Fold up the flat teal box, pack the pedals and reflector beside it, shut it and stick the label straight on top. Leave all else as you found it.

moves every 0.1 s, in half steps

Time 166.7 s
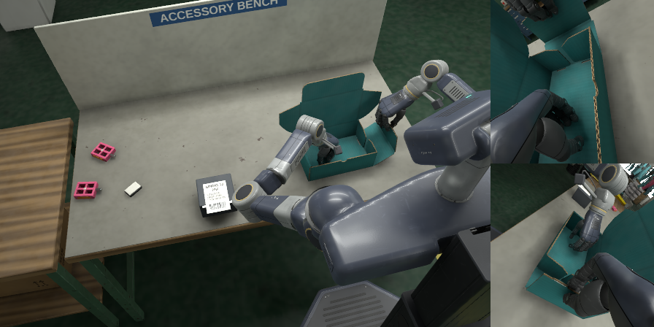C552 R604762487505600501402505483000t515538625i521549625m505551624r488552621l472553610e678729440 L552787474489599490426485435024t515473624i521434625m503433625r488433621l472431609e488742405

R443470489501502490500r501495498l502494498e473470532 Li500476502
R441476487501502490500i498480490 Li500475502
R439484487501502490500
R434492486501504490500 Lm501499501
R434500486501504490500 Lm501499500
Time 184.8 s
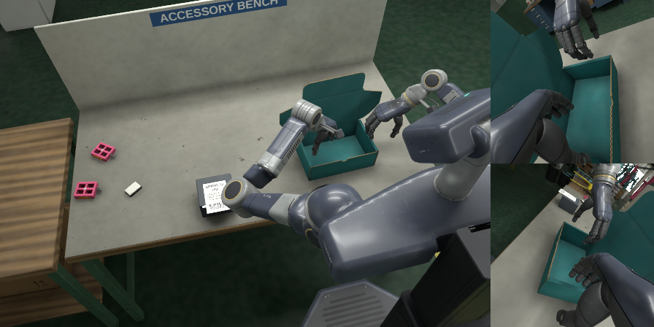C552 R601763479493599489400494502058t515510625i521584625m504583625r487583622l473584610e678737436 L546761471495600494436492423078t515500624i521406625m504407625r488407621l472407608e482735403

R569490490506534500500e554516438 L428474481503468497500
R570492488506534500500e548514435 L414486476501466499500
R569492487504536501500l500501500e541516432 L410490474501464501500l500499500
R569492490504536501500e534518430 L409492472501466501500
R570492491506534500500e527518432 L409494466500468500500
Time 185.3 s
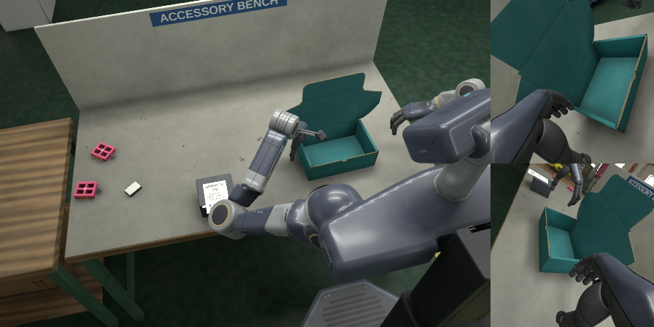C552 R620760477490599497406492534060t515509624i521584625m504584625r487585622l472587609e691742417 L523757464497600495464494407078t515500624i521407625m504407625r488406621l472405607e473737388

R570492488506534500500e524518432 L406496460500470500500
R570490488507534501500e518516433 L405496456499472501500
R569490490506534500500e513516436 L404498453500476500500
R569492490504536501500e506514437 L404498451500478500500
R570492488504536501500e503514438 L403500449500478500500
